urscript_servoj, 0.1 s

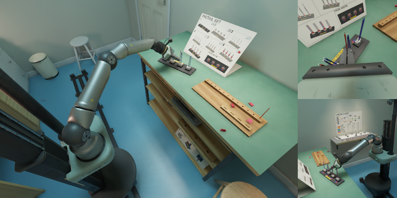R joints -43 63 -36 50 -20 46 73, 805 247 74, 69 -40 -61, -50 -87 0, 2. Torso joints 377. Base. Camera 224 -435 697, 26 58 -77, 87 -49 -8
servoj([-0.7477, 1.0956, -0.6217, 0.8780, -0.3447, 0.7942, 1.2816])
rq_move(250)
set_torso([0.377])
set_base([0.000, 0.000, 0.0000])

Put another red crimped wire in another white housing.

servoj([-0.7489, 1.1020, -0.6232, 0.8813, -0.3451, 0.7876, 1.2882])
rq_move(255)
